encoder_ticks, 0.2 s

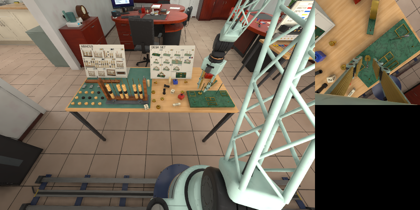R joints 13 34 113 0 32 33, 707 -154 859, 1 0 -100, -72 -69 -1, 44. Torso joints 24. Base. Camera 55 211 1447, 62 1 -79, 1 -100 0
2195,2431,3339,2050,2416,2426,44,24,0,0,2048

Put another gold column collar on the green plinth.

2188,2390,3312,2047,2489,2490,44,24,0,0,2048
